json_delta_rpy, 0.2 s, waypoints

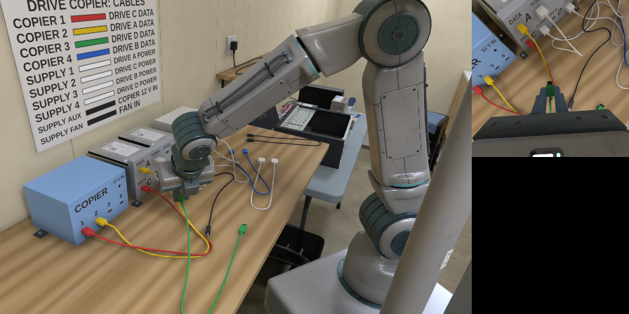R 370 341 97, 47 -5 -88, -8 -100 1, 15. Base. Camera -248 565 548, 76 -45 -47, -48 -88 6

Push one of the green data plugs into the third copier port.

{"arm": {"position": {"x": 17.2, "y": 36.7, "z": -0.2}, "rotation": {"roll": 0.6, "pitch": -0.1, "yaw": 9.0}, "grip": 0.00}, "base": {"forward": -0.1, "left": 0.0, "turn_left": 0.0}}
